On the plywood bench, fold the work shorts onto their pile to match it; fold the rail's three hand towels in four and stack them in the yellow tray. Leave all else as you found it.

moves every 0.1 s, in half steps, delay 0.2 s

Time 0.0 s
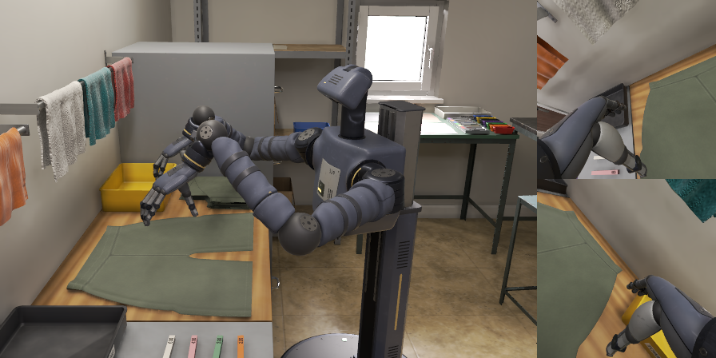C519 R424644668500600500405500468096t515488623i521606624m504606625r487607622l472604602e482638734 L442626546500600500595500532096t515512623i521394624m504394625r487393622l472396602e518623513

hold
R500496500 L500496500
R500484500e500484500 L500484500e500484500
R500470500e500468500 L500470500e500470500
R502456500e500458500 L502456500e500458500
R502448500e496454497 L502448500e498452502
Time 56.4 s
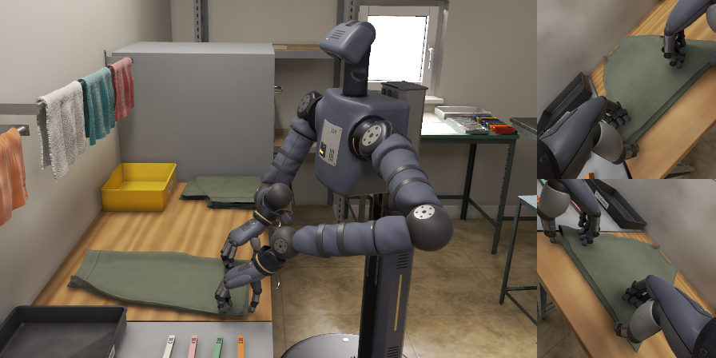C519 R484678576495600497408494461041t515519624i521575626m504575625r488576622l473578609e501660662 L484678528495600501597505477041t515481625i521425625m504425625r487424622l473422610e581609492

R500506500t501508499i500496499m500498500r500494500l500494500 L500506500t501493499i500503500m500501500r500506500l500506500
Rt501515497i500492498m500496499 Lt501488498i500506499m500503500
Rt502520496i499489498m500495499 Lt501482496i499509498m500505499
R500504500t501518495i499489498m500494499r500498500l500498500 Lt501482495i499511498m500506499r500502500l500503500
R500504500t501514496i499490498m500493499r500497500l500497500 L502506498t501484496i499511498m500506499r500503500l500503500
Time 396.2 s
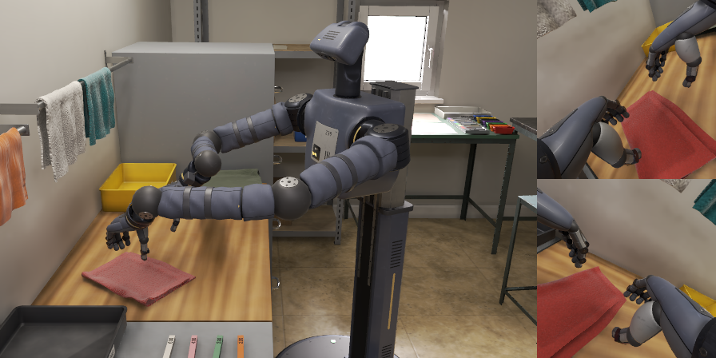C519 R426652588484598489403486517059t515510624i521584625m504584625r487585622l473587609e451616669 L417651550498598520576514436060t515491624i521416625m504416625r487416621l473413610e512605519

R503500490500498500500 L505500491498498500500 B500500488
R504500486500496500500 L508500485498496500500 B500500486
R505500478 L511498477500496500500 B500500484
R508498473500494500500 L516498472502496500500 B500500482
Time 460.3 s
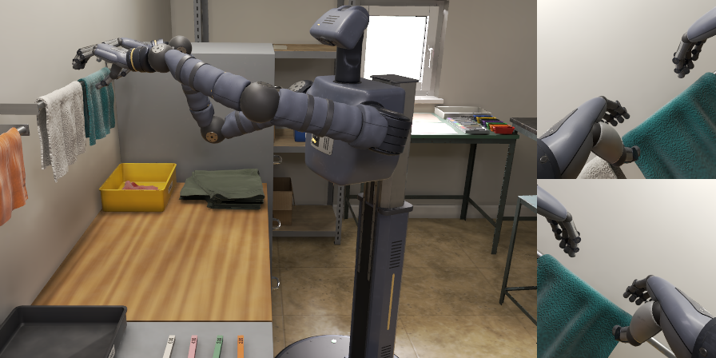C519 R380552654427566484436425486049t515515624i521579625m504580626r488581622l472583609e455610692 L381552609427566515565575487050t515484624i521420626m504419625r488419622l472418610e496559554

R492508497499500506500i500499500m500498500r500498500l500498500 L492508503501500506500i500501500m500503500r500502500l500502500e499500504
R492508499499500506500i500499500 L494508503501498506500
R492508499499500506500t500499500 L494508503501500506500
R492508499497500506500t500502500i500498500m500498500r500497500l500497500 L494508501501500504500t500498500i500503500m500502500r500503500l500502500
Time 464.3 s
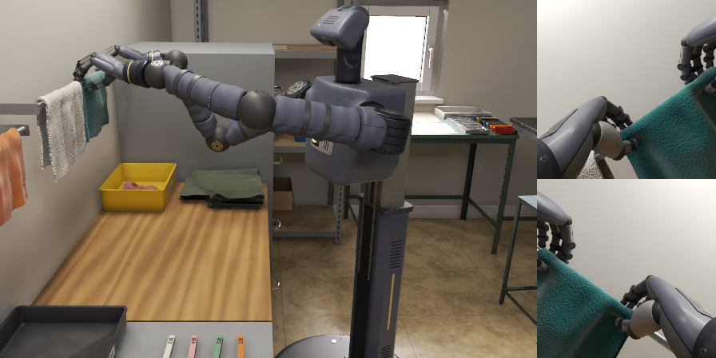C519 R376555653420557482445418488020t515525625i521561626m504559626r487557623l472552610e459617692 L376555611419557516556582489021t515475625i521439627m504441627r487444624l472450609e494563556

Rt500505500i500495499m500497499r500496498 Lt501487497i499508497m500506497r501505498
Rt500509498i500493498m501496498l501503500 Lt501482496i499511496m500507498
Rt500514497i499490497m501495497 Lr501505498
Rt501517496i499488497m501493497r501495498l500501500
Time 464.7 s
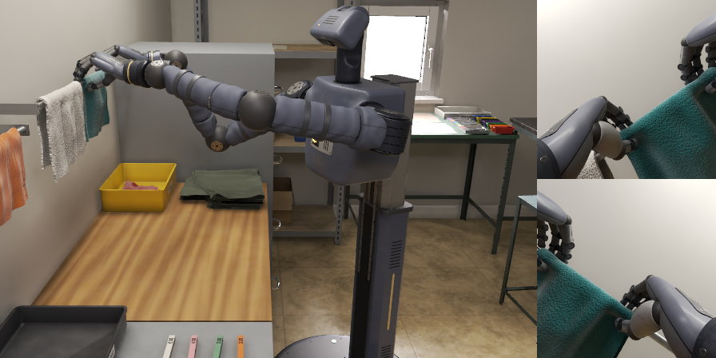C519 R376555654420557482445418488020t515525625i522561627m504558627r487557623l472550610e459617692 L376555611419557516556582489019t515474625i521439627m503441626r487444623l472448609e494564556

R500504500 Lm501507497
Lt501483496
Rr501496498
hold
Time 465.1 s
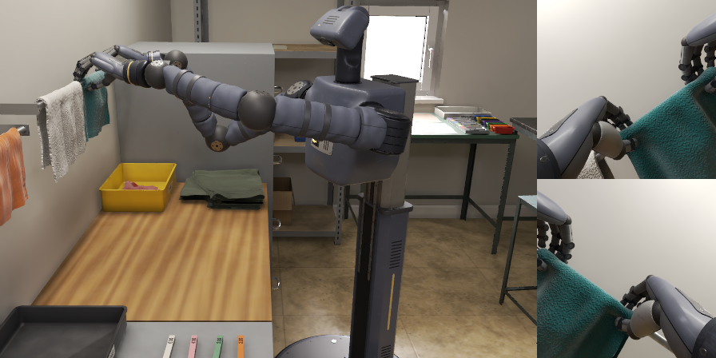C519 R376555654420557482445418488019t516526625i521561627m504558627r487557623l472552610e459617692 L376555611419557516556582488019t515474625i521439627m504441627r487444623l472448609e494563556

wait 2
Rt500517496
Ri499488496
L502504500
R502502500 L502502500
R504502501 L504502499
R506500501 L506500499
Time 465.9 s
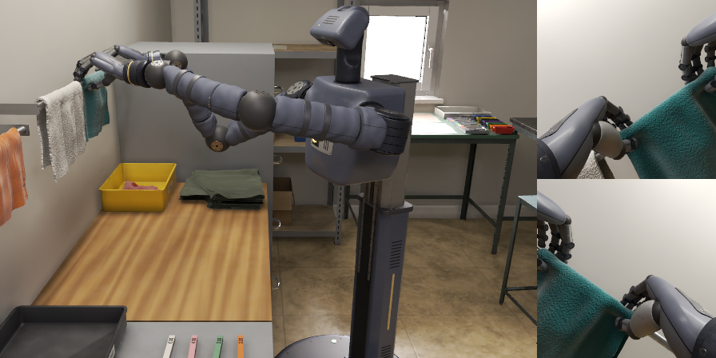C519 R376555654420557482445418488019t516526625i521561627m504558627r487557623l472551610e459617692 L376555610420557516556582488019t515474625i521439627m504441627r487443623l472448609e494563556

R508498501 L508498499m500508497l500501500
R510496501r500496498 L510496499
R512496502 L512496498
R514494502 L514494498
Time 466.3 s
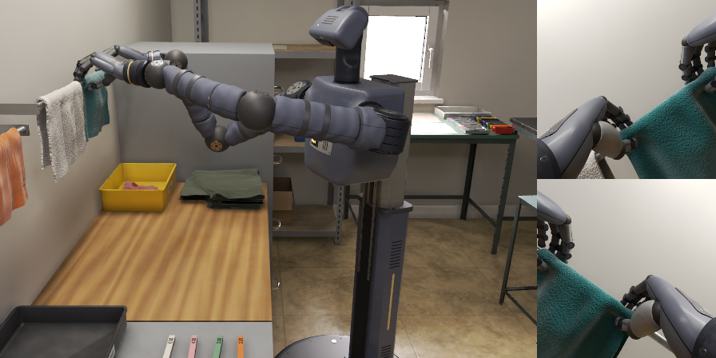C519 R376555654420557482444418488019t516526625i521561627m504559627r487557623l472552610e459617693 L376555610420557516556582488019t516474625i521439627m503441627r487443623l472448609e494563555

R516492502 L514494498t500483496
R516490502 L516492498
R518490503 L516492498i499512496
L516492498
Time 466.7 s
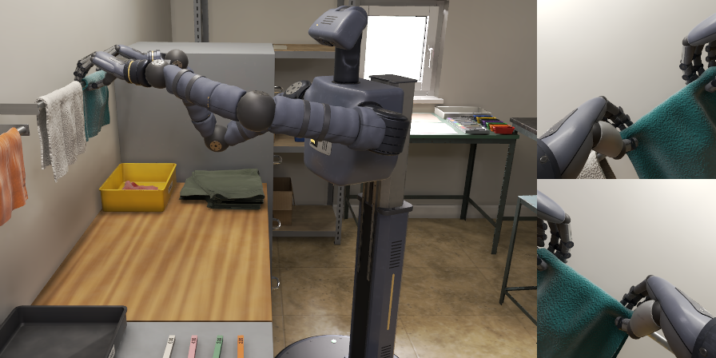C519 R376555654420557482444418488018t516527625i521561627m504559627r487558623l472551610e458617693 L377555610420557516556582488019t516473625i521439627m503441627r487443623l472449609e495563554

R512496502r501496499 L510496499t500483495m501508497
R500502500m500494498 L498504500
R496504501l500499500 L496504499l500501500
R500500500r500499500 L502500498i500506499
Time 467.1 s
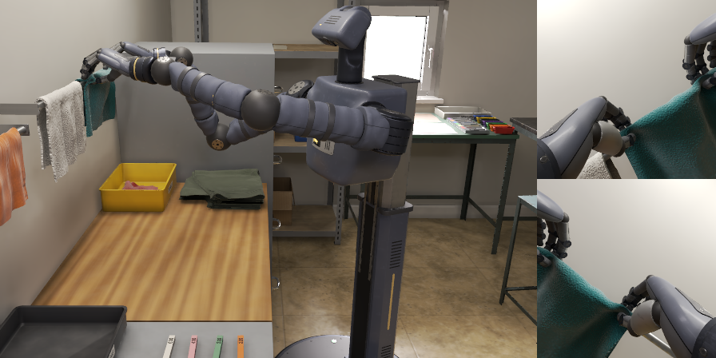C519 R380553654420557482444418488004t516535623i521554625m504554625r488553621l472551610e459616693 L380553610419557516556582489004t516465624i521446625m504446625r488448621l472449609e495563552

R504498501t500509497i500494498 L504500499
R504498501 L502500498i500506498
R504498501m500496498l501499500 L502498498i500506498m500504499
R504496501r500499500 L504496499t500490497
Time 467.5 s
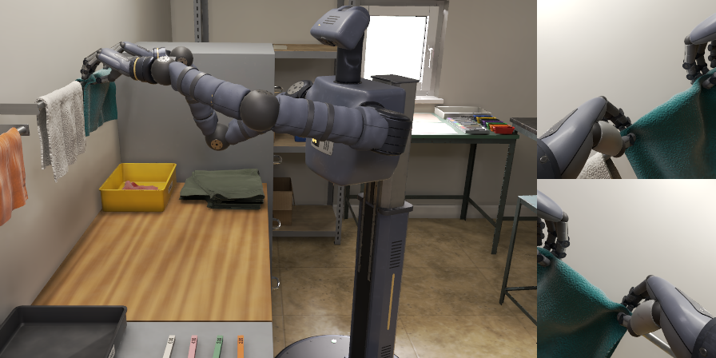C519 R380553654420557482444418488004t516535623i521554625m504554625r488553621l472551610e458616693 L381553610420557516556582489004t516465624i521447625m504446625r488448621l472450609e495562551

R504496501 L504496499
R504496501 Li499506498l500501500
Lt500489497
Rr500499500 L502500500m501504498
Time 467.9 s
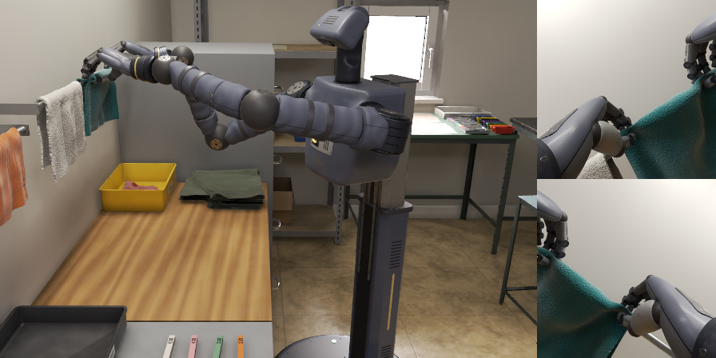C519 R381552655420557482444418488004t516535623i521554625m504554625r488552621l473550610e458616694 L381552609420557516556582489003t516465624i521447625m504447625r488448621l472450609e496562550

hold
Li500507498
hold
Rr500499500
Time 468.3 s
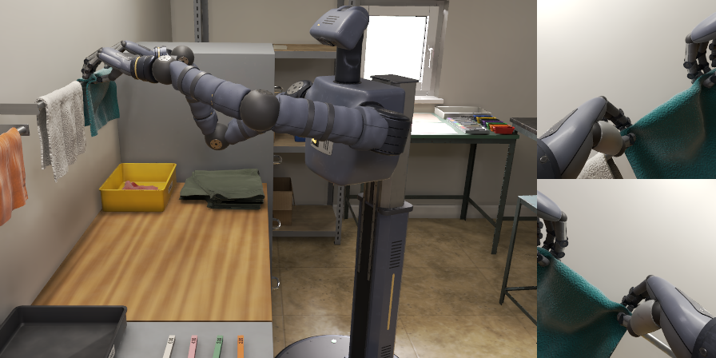C519 R381552655420557482444418488004t516535623i521554625m504554625r488551621l473550610e458616694 L382552609420557516556582489003t516465624i521446626m504447625r488449621l472451609e496562550

hold
R502500498
Rr500499499
hold
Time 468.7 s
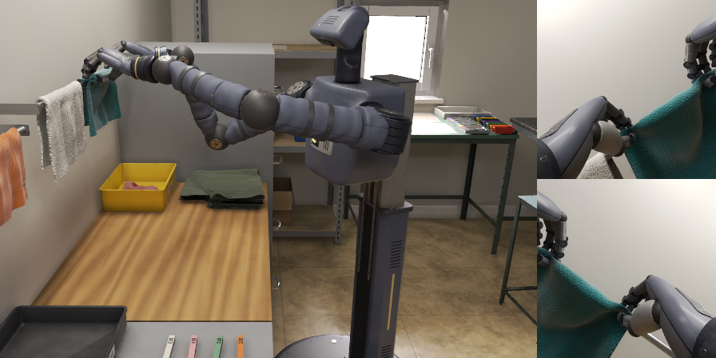C519 R381552655420557482444418488004t516535623i521554625m504553625r488551622l473550610e458616694 L382552609420557516556582489003t516465624i521447626m505447625r488449621l472451609e496562550

hold
R500500500
hold
hold
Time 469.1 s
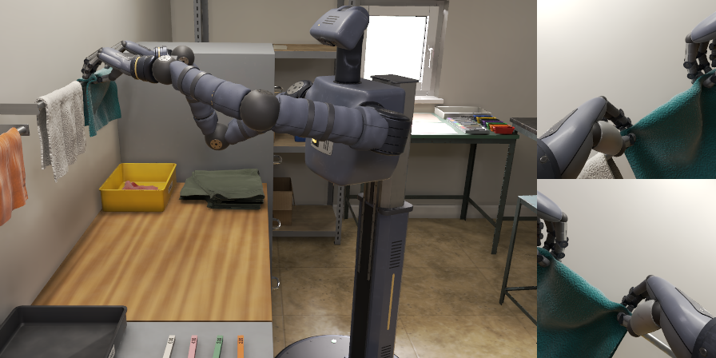C519 R381552655420557482444418488004t516535623i521554625m504553625r488550621l473550610e458616693 L382552609420557516556582489003t516465624i521447626m505447625r488449621l472451609e496562550

hold
hold
hold
R502496500 L502496500
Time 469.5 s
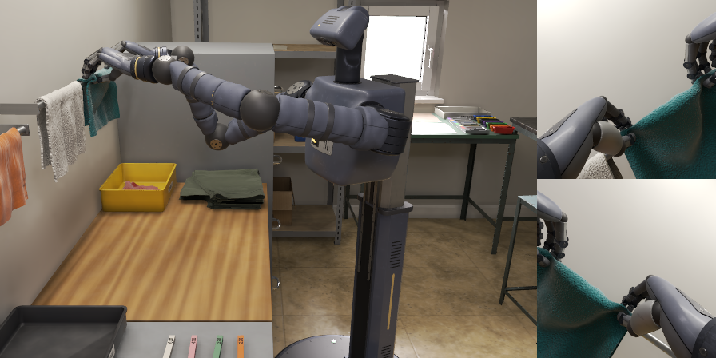C519 R381552655420557482444418488004t516535623i521554625m504553625r488550621l473550610e458616693 L382552609420557516556582489003t516465624i521447626m505447625r488449621l472451609e496562550

R508482501500500498500t501516495i499490497m500494498 L506484501498500498500t501482494i499510496m500506498r500501499
R516466500501500496500t502525490i499485494m501492496r500498499 L514466500499500496500t502473489i498515493m500509496r500502499
R526446500501500494500t502526489m501492496 L526446500499500494500t502472488
R536432501501500492500t502527489i498484493m501491496l500499500 L536434501499500492500i499516493m500509496e521436495
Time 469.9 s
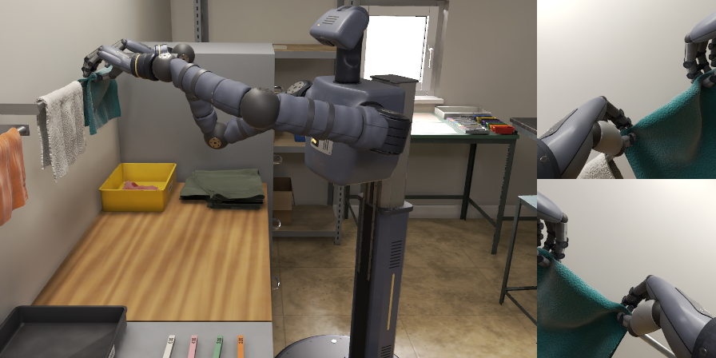C519 R382549655421558482443419488003t516535624i522553625m504553625r488550621l473550610e457613693 L383549610421559516557581488002t516464624i521447626m504448626r488449620l472451609e497559550

R544430502503498490500 L544430500497500492500i501517493
R548436501503498490500 L550434501497498492500t504472488r500501500
R550440501501496492500i498483493m500490495 L556440502499496492500i500518493m502510496
R555442500501494492500t502527488 L562444503499494492500
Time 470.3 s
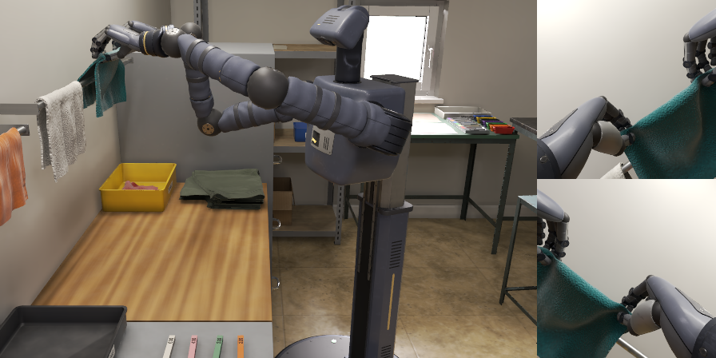C519 R391535655425564483438423486003t516535624i521553626m505553626r487548620l473549610e451599691 L391535610424563515562577488001t515464624i520447626m503449626r488451620l472451609e501546548

R556454502503494492500 L567454499497494492500t503471487m501510495r500501500
R557470500503492492500t502528488m501490496 L571470500497494492500e531458480
R555498496503490490500 L571498498499492490500e530468474
R554524491501488490500i497483493 L568524493499488490500t502470487r500501500e527480469
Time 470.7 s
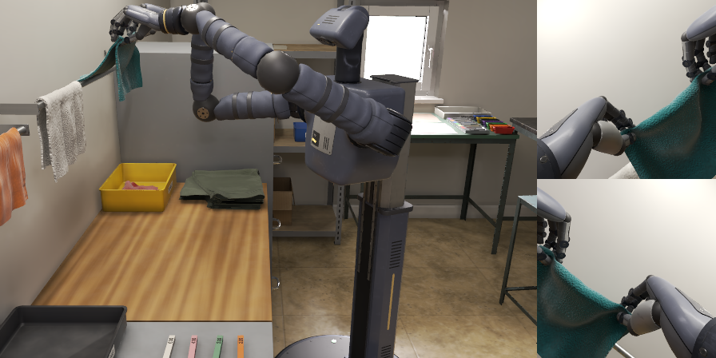C519 R401527655429567481435426483003t517535624i522553626m504553625r488548620l473549610e449590690 L404526610427567511566574489001t516464624i524449626m504449626r488452620l472451609e506540545

R542544488501488490500t502529488m500490495 L562544491499488490500m502510495
R529552484503488490500e508530517 L554552487499488490500
R517556482501486490500m500489495e516530545 L547558484501488492500r500501500
R511558481501486490500t501531487e520532555 L541558484503488494500
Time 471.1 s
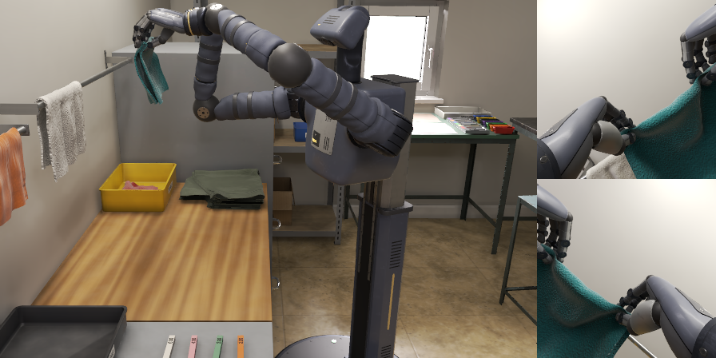C519 R412532653435572476432431476003t518534624i526551626m504552626r488548620l473549610e449590690 L418532608431572506572569495000t516464624i524449626m504449626r488453620l472451609e511535539

R507562479499486490500m502489495e518540531 L537562483503490494500
R504566474499486490500e515548508 L533566480503490494500r500501500
R502570468499486490500 L530570476503490494500
R501572466499488490500 L528572476503490494500
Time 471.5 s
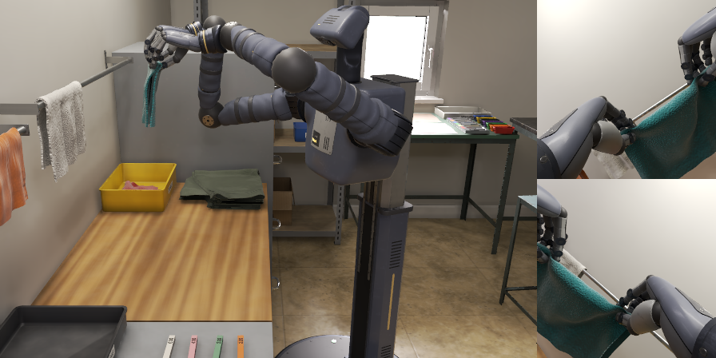C519 R415547648444577470430436468002t518534625i527551626m503552626r488548620l473549610e454600698 L428547604434575501575566503000t516464624i524449626m504449626r488453620l472451609e514538531

R502572468499488492500m501489494 L527574478503490494500r501501500e501522480
R502574470501486492500 L527576480503490494500e498522484
R502574468501486492500 L527576480503490494500e496526483
R502574468499486490500m502489495 L527574480503490494500e494528487
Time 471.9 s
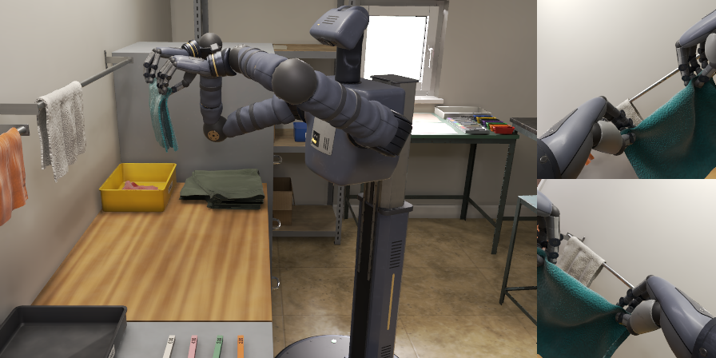C519 R415563640452580465429441461002t518534625i527551626m503551626r488548620l473549610e458613698 L433563599436577498577564510000t516464624i524449626m504449626r488455620l472451609e514543527

R503576466499486490500 L527574482503490494500e493526491
R504574468499488492500 L529574484503488494500e493522493
R506570471501486492500 L530572486501488496500
R508568473503486492500t500532486i493485493 L534570489501488496500
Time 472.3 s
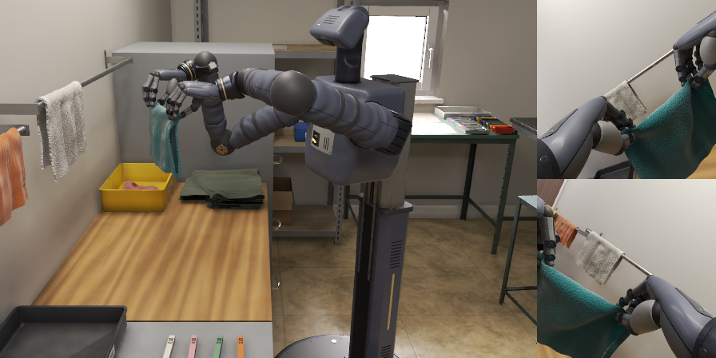C519 R416579633461583460430445454002t518533625i527550626m503551626r488548620l473549610e464624697 L439579595439579495578560518000t516464624i524449626m504449626r489455620l472451609e512549524

R508570471505486493500 L534570489501486494500
R510572471505486495500i495483493 L532570488501486494500e482528510
R512570471505484495500 L532570490501486496500e482524512
R512568471505484493500i501481492 L535570493501486496500
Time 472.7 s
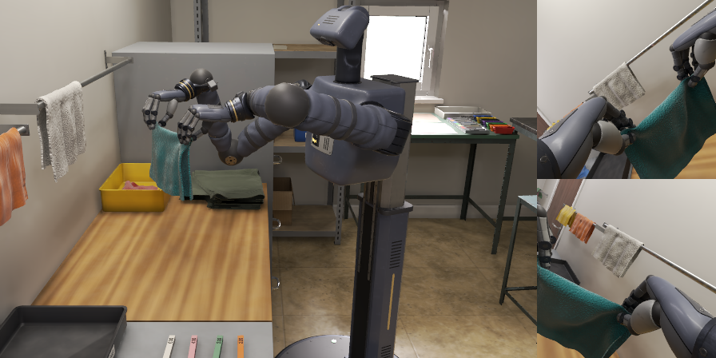C519 R418595627470586459432450446002t516534625i518552626m503549626r488548620l473549610e471633697 L446594592443581490577558526000t516464624i524449626m504449626r489455620l472451609e509555525

R514568472503486492500t502533486m502490495 L535570493501486494500
R514570472503486492500 L534570491501486494500
R514572472505486495500 L536570491503486496500e482540516
R514568472505486495500t502533486 L535568493503486496500e481540520
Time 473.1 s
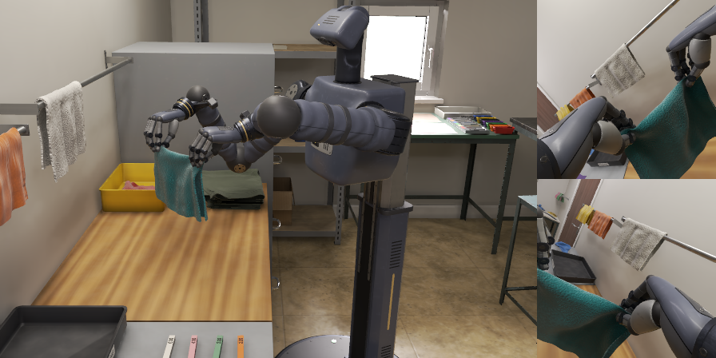C519 R421610621479589459436455437002t517533625i521551626m504550626r488548620l473549610e477639697 L454610590446583485576555534000t516464624i524449626m504449626r489455620l472451609e505563528

R513556478503488494500 L529556496501490496500
R510538485503490496500 L520540499501492496500
R507520491 L510522499
R503506496
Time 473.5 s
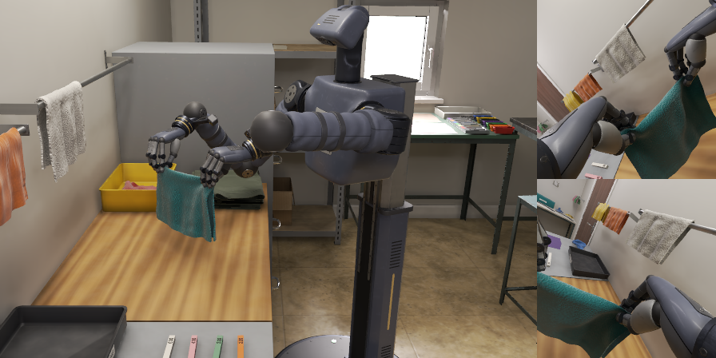C519 R424622616486590459441459430002t517534625i521551626m504550626r488548620l473549610e482642697 L460622589450584482574553541000t516464624i524449626m504449626r489455620l472451609e502571531

hold
hold
hold
hold
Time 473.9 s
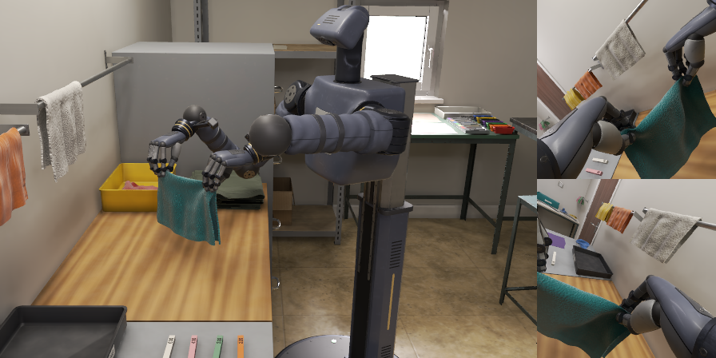C519 R424623616486590460441460430002t517534625i521551626m504550626r488548620l473549610e483643697 L460623589450585482574553541000t516464624i524449626m504449626r489455620l472451609e501572531

hold
hold
hold
hold
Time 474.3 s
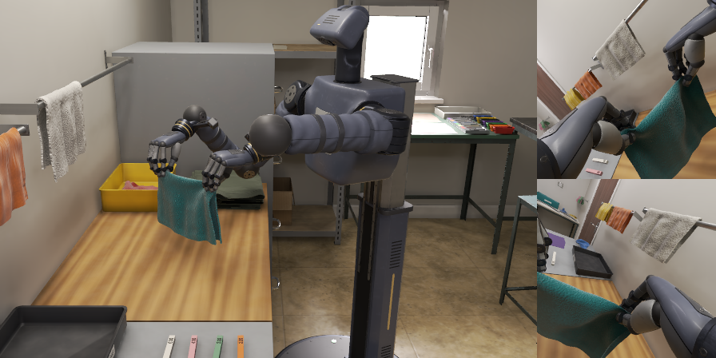C519 R424623616486590460441460430002t517534625i521551626m504550626r488548620l473549610e483643697 L460622589450585482574553541000t516464624i524449626m504449626r489455620l472451609e502572531

hold
hold
hold
hold
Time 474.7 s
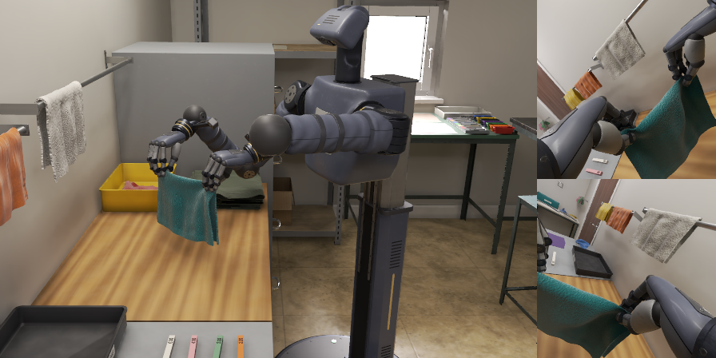C519 R424623616486590460441459430002t517534625i521551626m504550626r488548620l473549610e483643697 L460622589450585482574553541000t516464624i524449626m504449626r489455620l472451609e502572531

hold
hold
hold
hold
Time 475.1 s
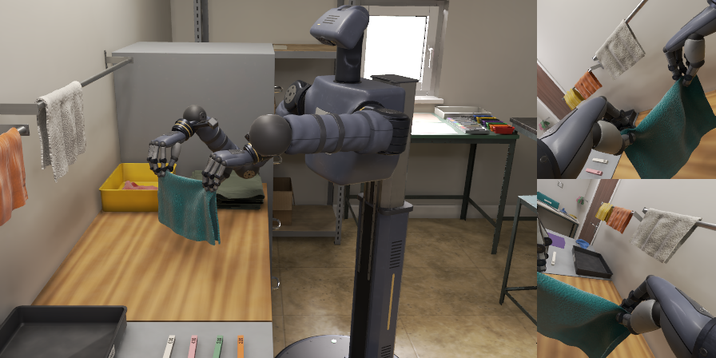C519 R424623616486590460441460430002t517534625i521551626m504550626r488548620l473549610e483643697 L460622589450585482574553541000t516464624i524449626m504449626r489455620l472451609e502572531

hold
hold
hold
hold
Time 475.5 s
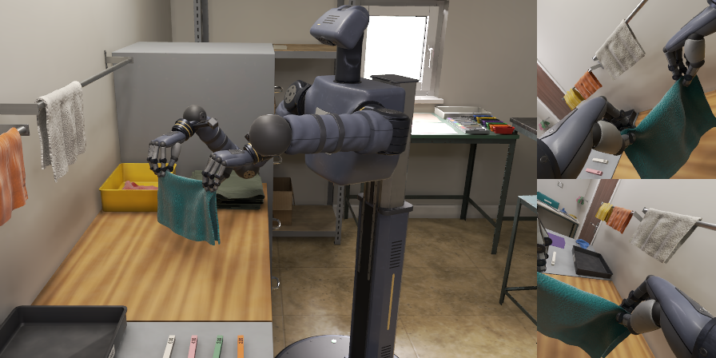C519 R424623616486590460441460430002t517534625i521551626m504550626r488548620l473549610e483643697 L460622589450585482574553541000t516464624i524449626m504449626r489455620l472451609e502572531

hold
hold
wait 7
R500514500 L500514500
R498528498500498498500 L500530498500498498500
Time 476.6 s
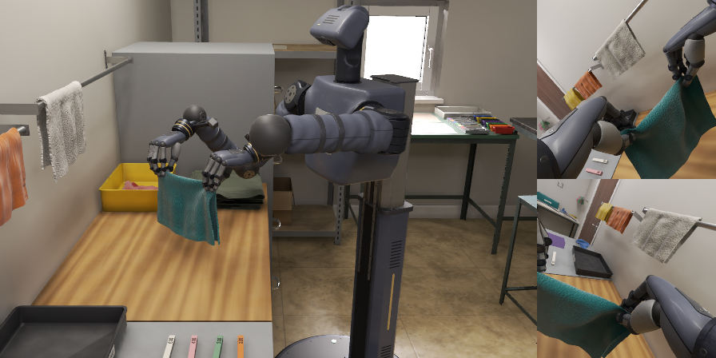C519 R424623616486590460441460430002t517534625i521551626m504550626r488548620l473549610e483643697 L460622589450585482574553541000t516464624i524449626m504449626r489455620l472451609e502572531

R495544493502496498500e517514494 L501544496500496498500e495524507
R492550487502496498500 L497548494500496498500e495522507
R487546478502496498500 L492546487500496498500
R482538473500496500500 L487538478502496498500
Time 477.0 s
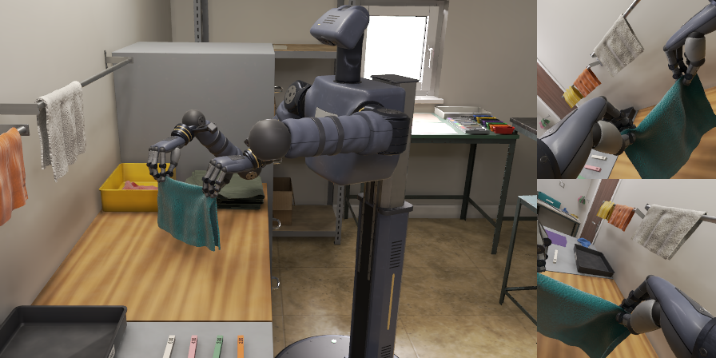C519 R424629615487591460442461428002t517534625i521551626m504550626r488548620l473549610e486645696 L460629588451585481574552542000t515464624i524449626m504449626r489455620l472451609e501577532

R477528464500496500500 L478530467503496496500
R474524456500496500500 L472524458503496496500
R468518453500496502500 L468518453503496496500
R468518455499494504500 L468516453503496494500e518496470
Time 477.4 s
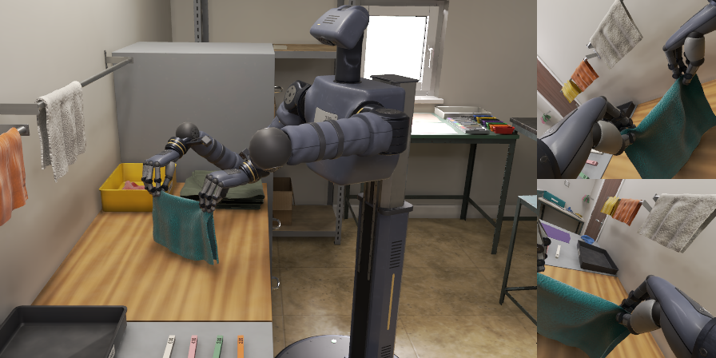C519 R420637608489591460444461427002t517534625i521551626m504550626r488548620l473549610e484646691 L457637583454586481574550545000t515464624i524449626m504449626r489455620l472451609e503580528

R470516455499496506500 L468514453503494496500e516494474
R470516455499496504500 L468514455503494496500e516496476
R470516455499498504500 L470516455e516500476
R470518455499498504500 L470518455500496498500e513500482
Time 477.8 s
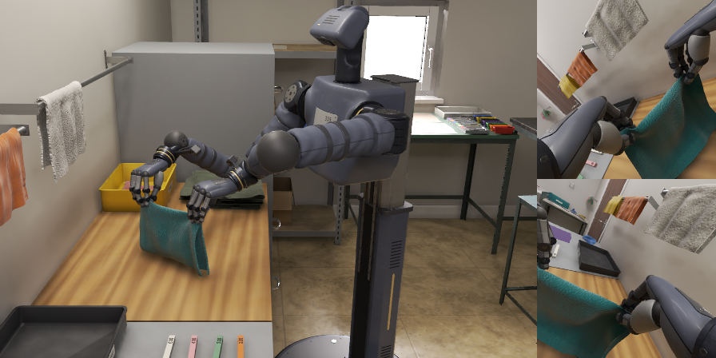C519 R413641598489591459448460425002t517534625i521551626m504550626r488548620l473549610e480645683 L450641573457588480573547549000t515464624i524449626m504449626r489455620l472451609e507579522

R472522458499498504500 L470522455500496498500
R473524460497498506500 L472524458500496500500
R473528462 L473528460500496500500
R475532462499500506500 L475530462500496500500
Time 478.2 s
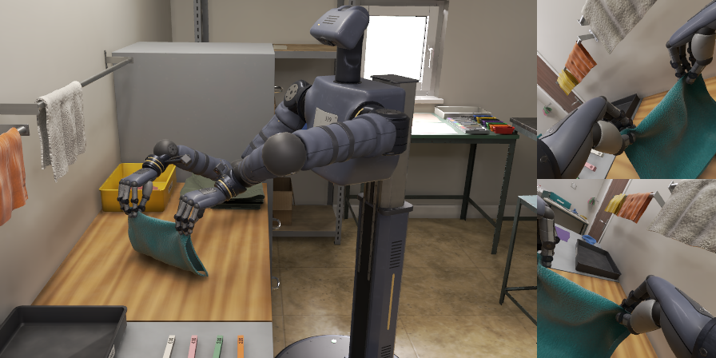C519 R407645590487590459450459424002t517534625i521551626m504550626r488548620l473549610e478643677 L444645564459589480573545551000t515464624i524449626m504449626r489455620l472451609e509579519

R475532462499500506500 L475534462500496500500e505512495
R477536464499498506500 L475536464
R477538464497498504500e489488476 L476536466500498500500
R476540466e482482485 L478540467
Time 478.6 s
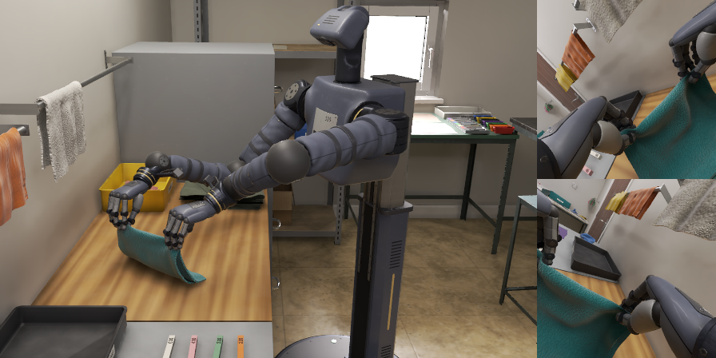C519 R401652581484589458452456424002t517534625i521551626m504550626r488548620l473549610e476642669 L438652555460589478571545553000t515464624i524449626m504449626r489455620l472451609e511584517

R478542469498498502500e478480487 L478540469500498500500
R480542471e480480483 L478542471
R480542471e486482474 L480542471500498500500
R480542471498498502500 L480544471500496502500
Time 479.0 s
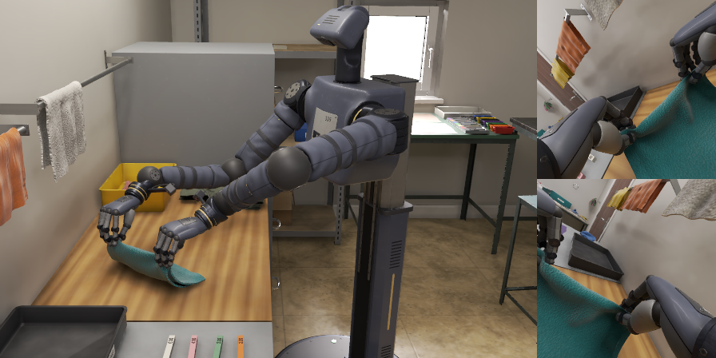C519 R396661574483588456454454424002t517534625i521551626m504550626r488548620l473549610e472638665 L433661548460589478571545554000t515464624i524449626m504449626r489455620l472451609e511588517

R480546473 L482546471
R482544473498498502500 L484544473e499522508
R487536480 L487536478500498500500
R492526487 L490526486
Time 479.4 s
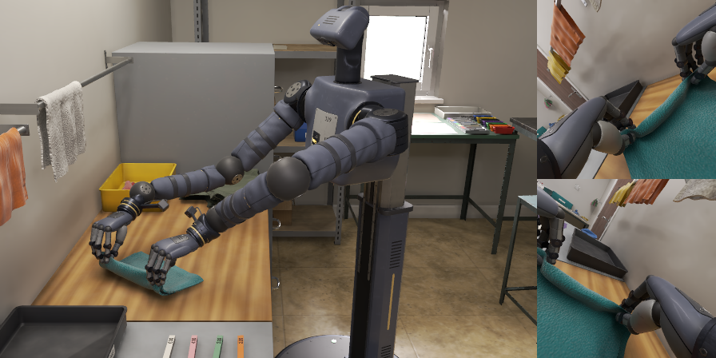C519 R391671568483588455455453424002t517534625i521551626m504550626r488548620l473549610e470633656 L428671542460589477569546556000t515464624i524449626m504449626r489455620l472451609e511594519

R495514493 L495512493
hold
hold
hold
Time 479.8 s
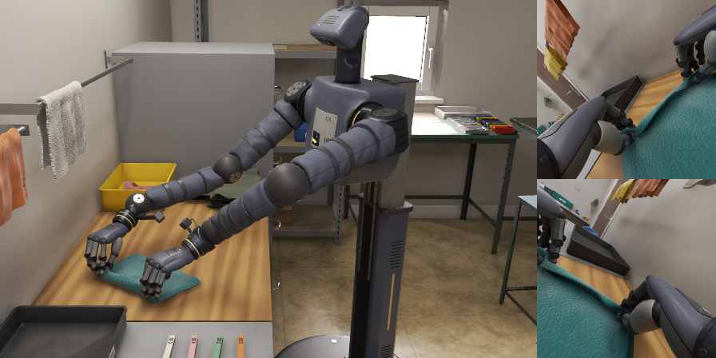C519 R390675565483587455456452424002t517534625i521551626m504550626r488548620l473549610e469631651 L427675539460589477569546556000t515464624i524449626m504449627r489455620l472451609e511596520

hold
hold
R497494494 L495494495
R491486489 L491486489
R492486487t500526491i499487495m500493496r500502501l499503500 L490486486t502477491i496511495m500507496r499497500l500498500
